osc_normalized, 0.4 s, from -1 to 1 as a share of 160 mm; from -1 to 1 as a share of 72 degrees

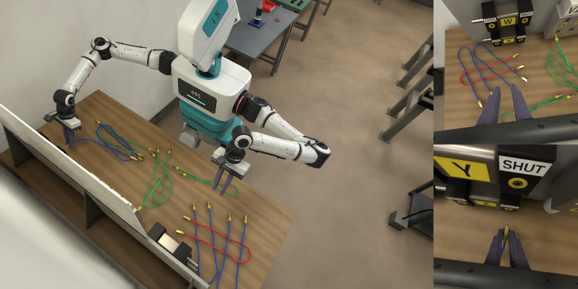R 561 -452 70, 32 0 -95, -1 -100 0, 15. L 400 302 240, 36 1 -93, 0 -100 0, 26. Base. Camera 767 444 1095, -51 -26 -82, -56 83 9

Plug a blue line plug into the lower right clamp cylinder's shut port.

[0.140, 0.004, -0.009, -0.001, 0.003, 0.010, 0.99, 0.000, 0.000, 0.000, 0.000, 0.000, 0.000, 0.60, 0.000, 0.000, 0.000]
